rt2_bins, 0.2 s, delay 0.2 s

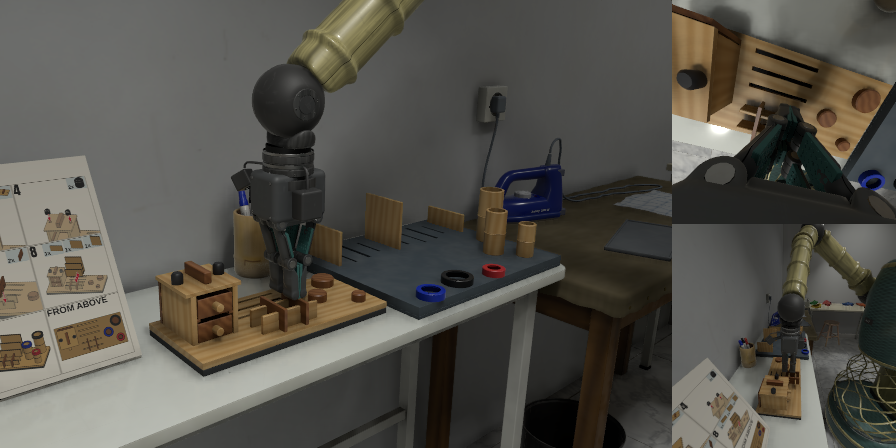R 612 215 64, 1 0 -100, -11 -99 0, 0. Camera 21 766 377, 65 -71 -28, -73 -68 2

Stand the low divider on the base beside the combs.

0 129 128 128 128 128 128 255
